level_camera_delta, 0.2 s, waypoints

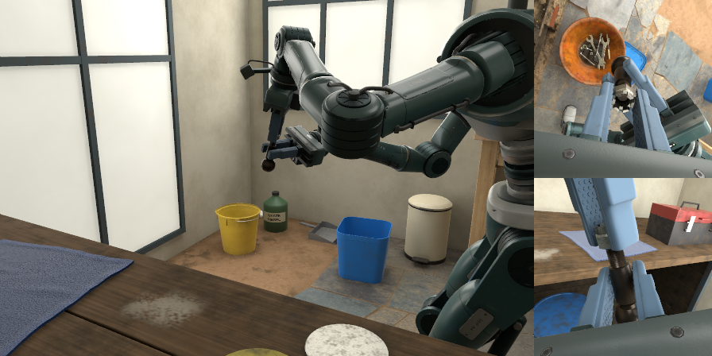R 5 218 989, -85 1 -53, -49 -38 79, 20. L 17 175 975, -17 93 34, 32 -27 91, 21. Camera 382, 0 28 96, 100 1 0

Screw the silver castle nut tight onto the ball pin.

R500499500499500500480 L501500500490553519479
